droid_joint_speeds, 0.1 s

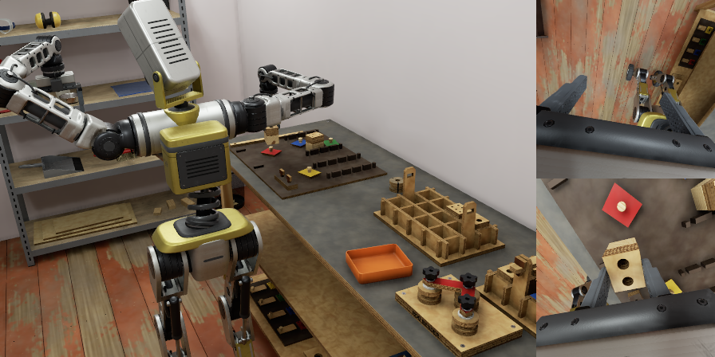R joints 91 77 -86 96 -90 95 31, 415 -432 1009, 1 -1 -100, -20 -98 0, 47. L joints -1 127 27 110 134 -97 32, 318 315 1221, 0 0 -100, 0 -100 0, 110. Torso joints 437. Base. Camera -1508 362 1713, 85 -34 -41, -39 -92 -6

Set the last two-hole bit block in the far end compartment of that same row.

[0.01, 0.77, 0.13, 0.19, -0.01, 0.04, -0.68, 0.67, 0.01, 0.01, 0.01, 0.01, 0.01, 0.00, 0.01, 0.00, 0.000, 0.000, 0.000, 0.00]
